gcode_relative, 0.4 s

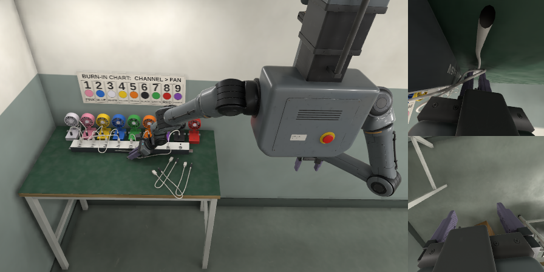R 219 -235 126, 0 0 -100, 0 -100 0, 94. L 417 672 21, 0 77 -63, -100 1 0, 15. Base. Camera -762 420 1133, 77 -9 -63, -7 -100 7

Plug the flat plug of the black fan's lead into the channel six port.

T2 G91 G1 X-14.7 Y-1.2 Z7.4 A-2.0 B-0.3 C0.1 S0.0
